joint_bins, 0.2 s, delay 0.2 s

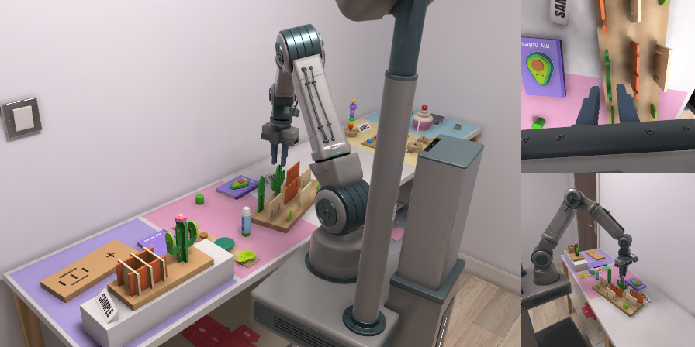R joints 19 29 -26 106 17 49 30, 441 -307 143, 1 0 -100, -99 -12 -1, 22. Torso joints 504. Base. Camera -350 940 831, 51 -74 -45, -82 -58 2

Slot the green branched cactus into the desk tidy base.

129 131 129 129 130 124 126 50 128 128 128 128
